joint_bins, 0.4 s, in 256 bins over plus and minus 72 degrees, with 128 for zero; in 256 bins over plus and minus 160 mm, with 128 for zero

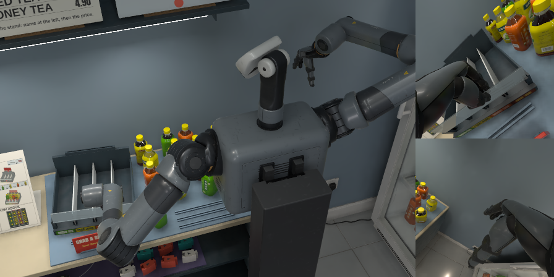R joints 49 130 -42 128 -73 47 -153, 441 -299 497, 0 0 -100, 100 -1 0, 96, tips 17 -13 122, 29 106 123, 6 107 125, -18 107 121. L joints -30 53 -1 107 48 -31 -2, 401 479 105, 5 3 -100, -99 12 -5, 0, tips 16 -39 123, 24 -54 124, 6 -54 124, -14 -43 56. Torso joints 917. Camera -858 415 1476, 73 -20 -66, -28 -96 -3

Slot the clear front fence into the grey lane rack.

128 128 128 128 128 128 128 255 128 128 128 128 128 128 128 128 128 128 128 128 129 129 127 126 131 129 127 0 128 128 128 128 128 128 128 128 128 128 128 128 128
